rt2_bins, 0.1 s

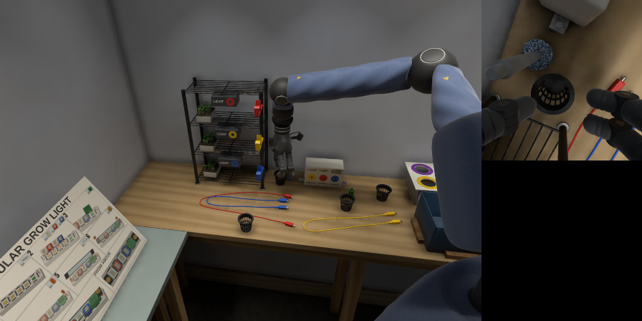R 885 -148 76, 1 1 -100, -99 17 -1, 51, tips 0 -39 166, 15 35 165, -15 35 164. Base. Camera -54 334 820, 79 -27 -55, -35 -94 -5

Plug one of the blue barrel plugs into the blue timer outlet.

0 119 131 133 129 127 96 194 128 128 128 128 125 128 128 125 128 128 128 128
